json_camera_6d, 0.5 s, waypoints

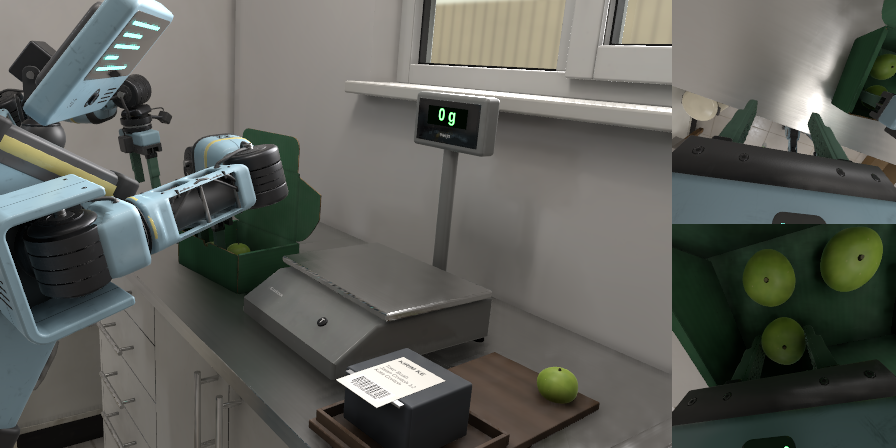R -275 64 1392, 2 95 31, 68 22 -70, 50. L -445 -103 1477, 7 93 36, 69 22 -69, 69. Base. Camera 464, 5 -97 -25
{"right": {"position": [-0.275, 0.064, 1.392], "rotation": [0.732, -0.223, 0.643, 0.681, 0.219, -0.699], "gripper": 0.050}, "left": {"position": [-0.445, -0.103, 1.477], "rotation": [0.724, -0.296, 0.623, 0.686, 0.218, -0.694], "gripper": 0.069}, "base": [0.000, 0.000, 0.000]}

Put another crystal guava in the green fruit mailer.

{"right": {"position": [-0.275, 0.068, 1.393], "rotation": [0.739, -0.220, 0.637, 0.674, 0.222, -0.705], "gripper": 0.069}, "left": {"position": [-0.445, -0.103, 1.476], "rotation": [0.724, -0.296, 0.623, 0.686, 0.217, -0.694], "gripper": 0.069}, "base": [0.000, 0.000, 0.000]}
